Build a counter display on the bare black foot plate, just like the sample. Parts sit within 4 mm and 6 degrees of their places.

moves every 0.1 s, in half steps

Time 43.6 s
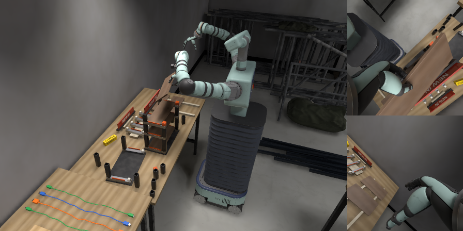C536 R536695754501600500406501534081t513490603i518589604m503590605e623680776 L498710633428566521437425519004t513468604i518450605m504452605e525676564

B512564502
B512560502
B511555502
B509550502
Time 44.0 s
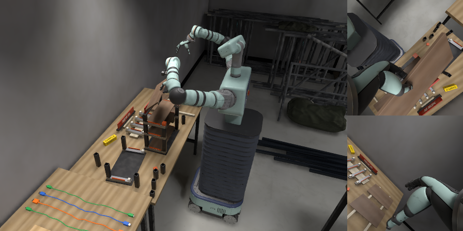C536 R522695730501600500406501534081t513490603i518589604m503590605e609680753 L485710609427566520437425518004t513468604i518450605m504452605e511676540

B508543502
B507535501
B505527501
B503518501
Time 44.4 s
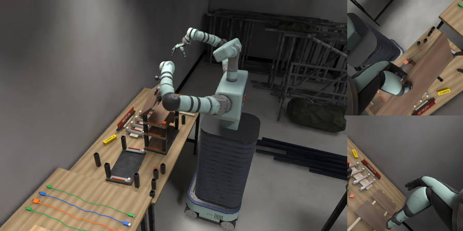C536 R514695717501600500406501533081t513490603i518589604m503590605e600680739 L477710596427566520437425518004t513468604i518450605m504452605e503676526

B501509500
hold
hold
hold
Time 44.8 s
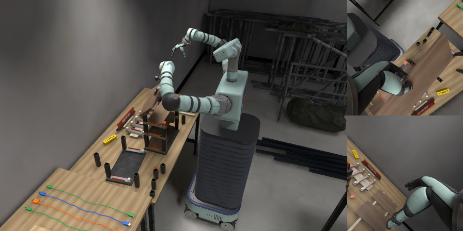C536 R514695717500600499406500533081t513490603i518589604m503590605e599680737 L478710596427566520437425518004t513468604i518450605m504452605e502676524

hold
hold
hold
hold
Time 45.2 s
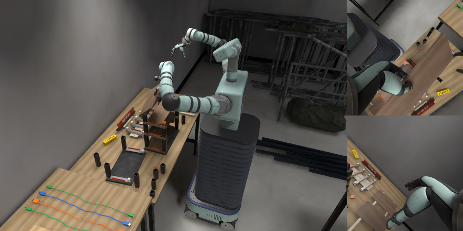C536 R514695717501600500406501533081t513490603i518589604m503590605e599680737 L477710596427566520437425518004t513468604i518450605m504452605e502676524

hold
hold
L500496500
L485498495
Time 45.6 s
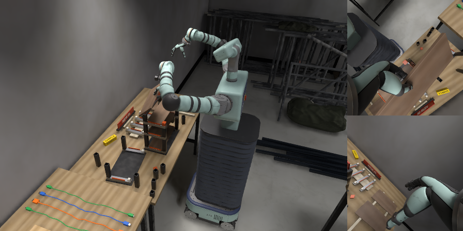C536 R514695717500600499406501533081t513490603i518589604m503590605e599680737 L477710596427566520437425518004t513468604i518450605m504452605e502676524

L467502489
L442506484500498498500
L426512479
L415520476500498498500
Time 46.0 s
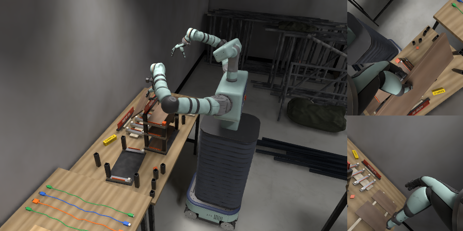C536 R514695717500600500406501533081t513490603i518589604m503590605e599680737 L465712593428567519435426518004t513468604i518450605m504452605e501680524

L413528472500498498500
L415534470500498498500
L416536468
L420538464498498500500
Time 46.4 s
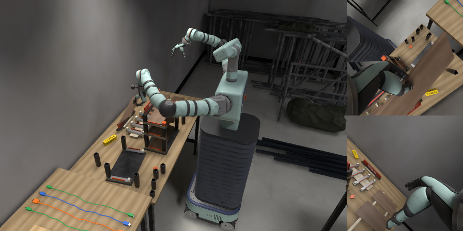C536 R514695717500600500406501533081t513490603i518589604m503590605e599680737 L445720587430569518433428517004t513468604i518450605m504452605e498688526

L428540459498498500500
L449534453500498500500
L469526451500498500500
L488518459
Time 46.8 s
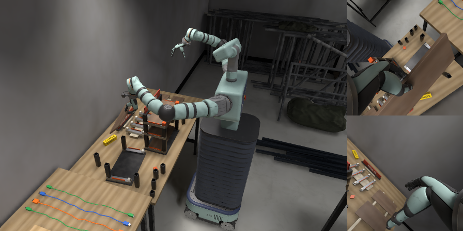C536 R514695717500600500406501533081t513490603i518589604m503590605e599680737 L432729576431570517432429517004t513467603i518450605m504452605e497694526

L501512466
L506522463m500509496
L508540459500498500500
L508562457
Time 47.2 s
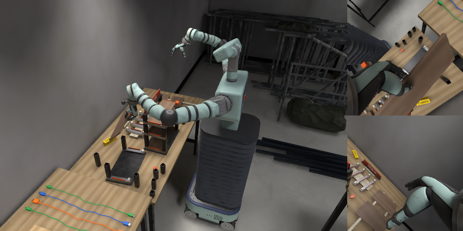C536 R514695717500600499406501533081t513490603i518589604m503590605e599680737 L433737568431570516432429516004t513467603i518450605m503452605e500698520

L508580457
L506588463
L507590469500500498500
L507592473
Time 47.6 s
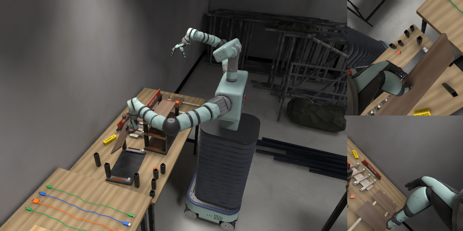C536 R514695717500600500406501533081t513490603i518589604m503590605e599680737 L434757561431571516431430516004t513467603i518450605m503452605e503707514

L506594477
L505596485
L505596491
L506594495
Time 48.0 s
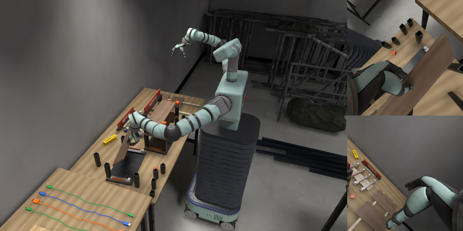C536 R514695717500600500406501533081t513490603i518589604m503590605e599680737 L434776558432571516431430516004t513467603i518450605m503452605e505718513

L504590498
L504576500
L504558500
L502532500
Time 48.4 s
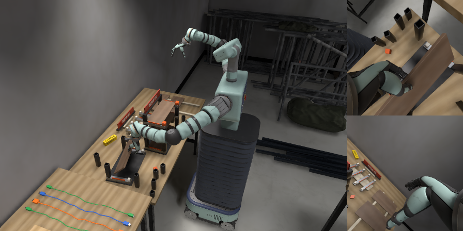C536 R514695717500600500406501533081t513490603i518589604m503590605e599680737 L435795557432571516431430516004t513467603i518450605m503452605e506727517

L502512502
L504502500
L504498500
L502496500
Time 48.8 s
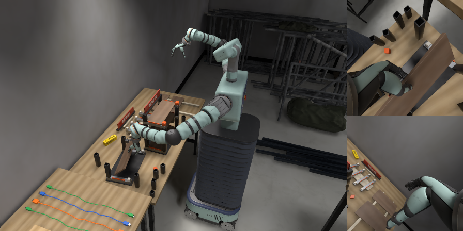C536 R514695717500600500406501533081t513490603i518589604m503590605e599680737 L435797557431571516431430516004t513467603i518450605m503452605e506729517

hold
hold
Lm501510495
hold
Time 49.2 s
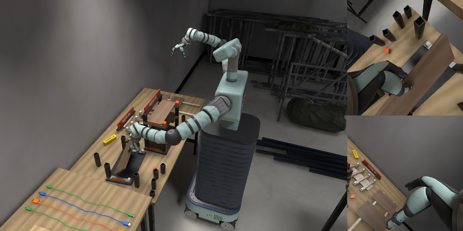C536 R514695717500600500406501533081t513490603i518589604m503590605e599680737 L435797558431571516431430516004t513467603i518450605m503452605e506729517

hold
L502494500
hold
hold
hold
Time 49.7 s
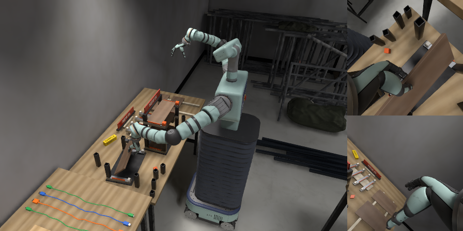C536 R514695717500600500406501533081t513490603i518589604m503590605e599680737 L434796558431571516431430516004t513468603i518450605m503452605e506729517

L496510502498502500500
L488524503494504503500
L486528505494504503500
L488528505494504503500
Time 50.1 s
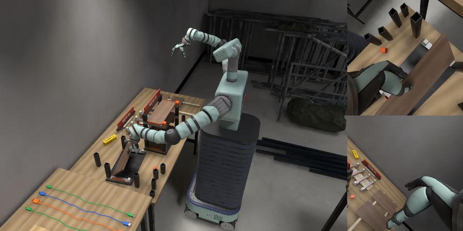C536 R514695717500600500406501533081t513490603i518589604m503590605e599680737 L432801558431571515432430520004t513468603i518450605m503452605e505731522

L492524503
L498518500
L502510500
L502506498
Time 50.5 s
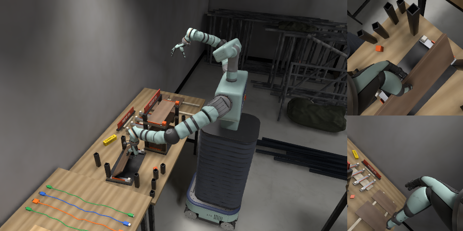C536 R514695717500600500406501533081t513490603i518589604m503590605e599680737 L431806559431571515432430522004t513468603i518451605m503452605e504734525

hold
L502498500
hold
L502498500
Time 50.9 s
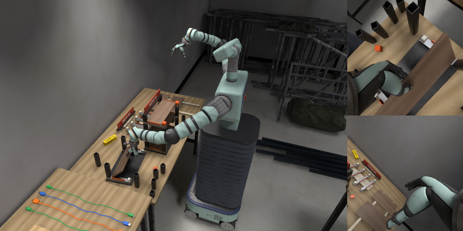C536 R514695717500600500406501533081t513490603i518589604m503590605e599680737 L430807559431571515432430522004t512468603i518451605m503452605e504735526

hold
L504496500
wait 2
L502496500
L502496502500502500500t500487495i499505498m501508496
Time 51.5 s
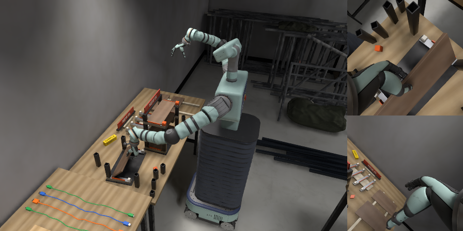C536 R514695717500600500406501533081t513490603i518589604m503590605e599680737 L431807559431571515432430522004t512468603i518451605m503452605e505735526

Lt500496499i500502500m500503499
L502498500500500500500t500501500i500499500m500499500
L502498500t500501500i500499500m500499500
Lt500501500i500498500m500498500
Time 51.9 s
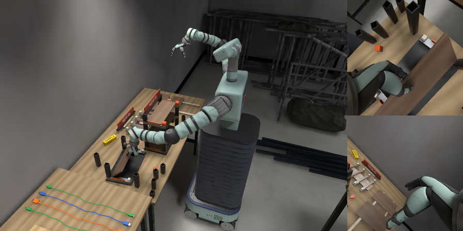C536 R514695717500600500406501533081t513490603i518589604m503590605e599680737 L431808559431571515432430522008t513470604i518449605m503450606e504735526

Lt500502500i500498500m500498500
Lt500506500i500494500m500493499
Lt500510500i500489500m500489499
Lt500509500i500488500m501489499
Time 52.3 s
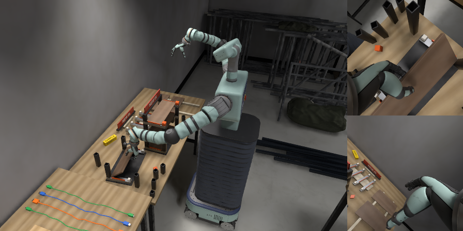C536 R514695717500600500406501533081t513490603i518589604m503590605e599680737 L431808559431571515432430522024t513477604i518440605m503441605e504735526

Li500490500m501494500
hold
Lt500502501i500501500
Li500505500m500502499
Lt500501500i500507500
